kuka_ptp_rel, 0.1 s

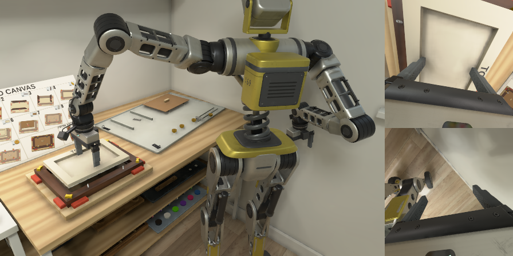R joints -52 12 5 135 0 -85 0, 113 -307 -15, -1 -20 -98, 11 -97 20, 110. L joints 46 120 -111 96 118 -30 -98, 50 625 76, 1 4 -100, 80 60 3, 108. Torso joints 484. Base. Camera -822 446 637, 86 -21 -46, -22 -98 4

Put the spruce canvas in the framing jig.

L: PTP_REL {A1 0.23, A2 -0.58, A3 -0.59, A4 -0.36, A5 0.08, A6 0.45, A7 0.01}
L: GRIP(109.9)
